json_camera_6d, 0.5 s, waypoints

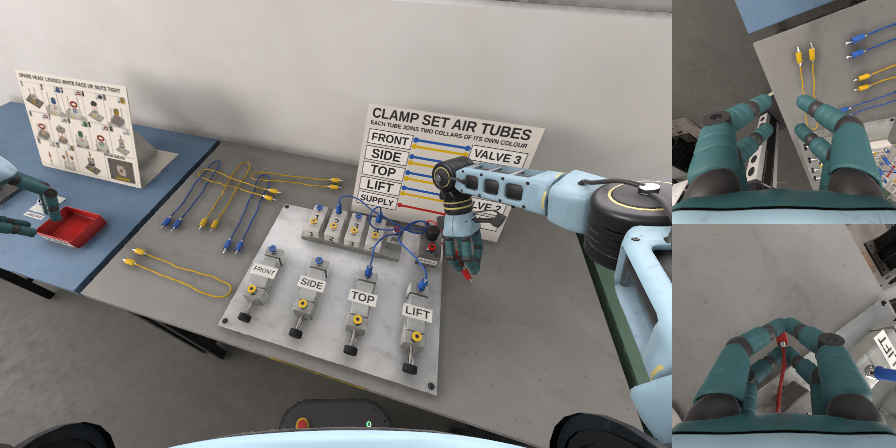R 311 98 620, 24 95 21, -72 32 -62, 0, tips 19 -4 132, 19 6 133, -19 5 132, -19 -6 132. L -552 -9 482, 12 67 73, 55 -66 51, 25, tips 19 20 131, 19 -20 131, -19 -20 131, -19 20 131. Base. Head -1 52. Camera 609, 0 -62 -79
{"right": {"position": [0.311, 0.098, 0.620], "rotation": [0.652, 0.002, -0.759, -0.719, 0.319, -0.617], "gripper": 0.000, "thumb": [0.019, -0.004, 0.132], "index": [0.019, 0.006, 0.133], "middle": [-0.019, 0.005, 0.132], "ring": [-0.019, -0.006, 0.132]}, "left": {"position": [-0.552, -0.009, 0.482], "rotation": [-0.825, -0.344, 0.448, 0.552, -0.658, 0.511], "gripper": 0.025, "thumb": [0.019, 0.020, 0.131], "index": [0.019, -0.020, 0.131], "middle": [-0.019, -0.020, 0.131], "ring": [-0.019, 0.020, 0.131]}, "base": [0.000, 0.000, 0.000], "head": [-0.015, 0.905]}

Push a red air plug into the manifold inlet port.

{"right": {"position": [0.312, 0.115, 0.641], "rotation": [0.648, 0.004, -0.762, -0.724, 0.316, -0.613], "gripper": 0.000, "thumb": [0.019, -0.008, 0.130], "index": [0.019, 0.005, 0.129], "middle": [-0.019, 0.006, 0.129], "ring": [-0.019, -0.006, 0.129]}, "left": {"position": [-0.552, -0.009, 0.483], "rotation": [-0.818, -0.354, 0.453, 0.564, -0.650, 0.510], "gripper": 0.025, "thumb": [0.019, 0.020, 0.131], "index": [0.019, -0.020, 0.132], "middle": [-0.019, -0.020, 0.132], "ring": [-0.019, 0.021, 0.132]}, "base": [0.001, 0.000, 0.000], "head": [-0.015, 0.905]}
